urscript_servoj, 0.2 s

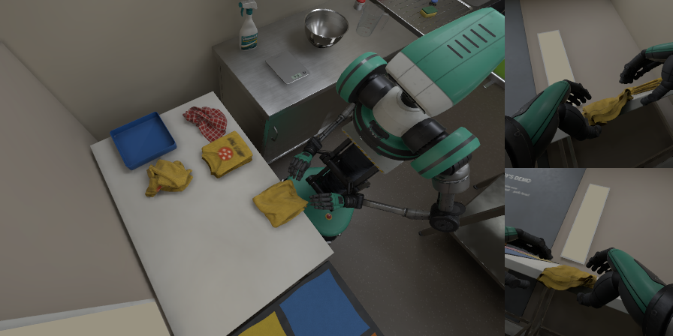R joints -38 2 -8 113 -31 32 40, 345 -77 850, 76 48 -44, 50 0 87, 58, tips 15 11 124, 21 83 126, 4 84 125, -12 83 122, -27 86 109. L joints -5 43 -58 106 -122 -50 153, 347 44 835, 75 -53 -39, -44 4 -90, 60, tips 15 -9 124, 21 -84 125, 4 -84 125, -12 -84 122, -28 -87 109. Torso joints 292. Base. Camera 830 161 1916, -28 -34 -90, -83 55 5
servoj([-0.6716, 0.0395, -0.1344, 1.9785, -0.5344, 0.5643, 0.6912]) # right
rq_move(101) # right
set_thumb([0.015, 0.011, 0.124]) # right
set_index([0.021, 0.083, 0.126]) # right
set_middle([0.004, 0.084, 0.125]) # right
set_ring([-0.012, 0.083, 0.122]) # right
set_little([-0.027, 0.086, 0.109]) # right
servoj([-0.0788, 0.7572, -1.0042, 1.8465, -2.1314, -0.8768, 2.6694]) # left
rq_move(96) # left
set_thumb([0.015, -0.009, 0.124]) # left
set_index([0.021, -0.084, 0.125]) # left
set_middle([0.004, -0.084, 0.125]) # left
set_ring([-0.012, -0.084, 0.122]) # left
set_little([-0.028, -0.087, 0.109]) # left
set_torso([0.292])
set_base([0.000, 0.000, 0.0000])

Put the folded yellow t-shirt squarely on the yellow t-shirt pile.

servoj([-0.6406, 0.0547, -0.1419, 1.9540, -0.4976, 0.5664, 0.6581]) # right
set_ring([-0.012, 0.084, 0.122]) # right
set_little([-0.027, 0.085, 0.109]) # right
servoj([0.0038, 0.7562, -1.0553, 1.7399, -2.2393, -0.9331, 2.7916]) # left
rq_move(95) # left
set_ring([-0.012, -0.085, 0.122]) # left
set_little([-0.027, -0.087, 0.109]) # left
